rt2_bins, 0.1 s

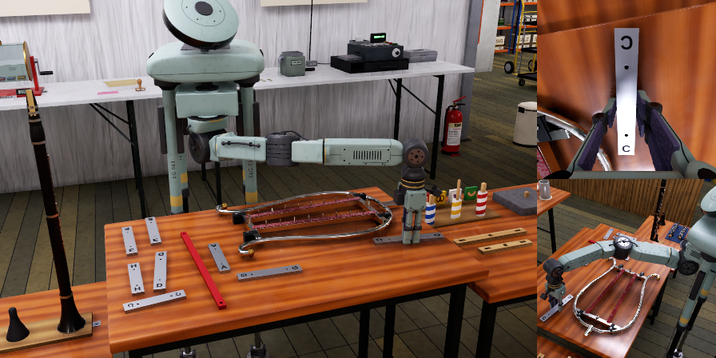R 616 565 20, 0 0 -100, 100 6 0, 30. Base. Camera 1964 75 719, -93 6 -35, 8 100 -2

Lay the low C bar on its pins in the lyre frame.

0 128 128 134 128 128 128 217 128 128 128
